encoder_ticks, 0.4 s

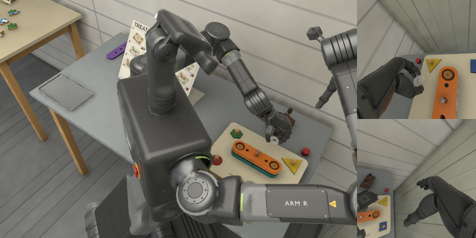R joints 115 34 -73 102 -99 101 -114, 456 -113 459, 0 0 -100, 100 0 0, 96, tips 15 -12 123, 21 106 124, 4 106 125, -13 107 122, -28 104 102. L joints 88 26 -101 115 44 -72 83, 436 8 136, 1 0 -100, -96 28 -1, 29, tips 15 -24 125, 24 -67 126, 7 -69 125, -10 -41 61, -21 -40 55. Torso joints 325. Base. Camera -140 -474 1010, 23 61 -76, 94 -35 1
3358,2437,1215,3212,925,3198,749,96,15,-12,123,21,106,124,4,106,125,-13,107,122,-28,104,102,3046,2348,904,3361,2551,1223,2988,29,15,-24,125,24,-67,126,7,-69,125,-10,-41,61,-21,-40,55,325,0,0,2048

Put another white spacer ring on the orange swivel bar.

3357,2437,1214,3211,924,3198,749,96,15,-12,123,21,106,124,4,106,125,-13,107,122,-28,104,102,3050,2315,900,3486,2538,1116,3102,14,15,-30,124,24,-64,125,6,-66,125,-10,-41,61,-21,-40,55,325,0,0,2048
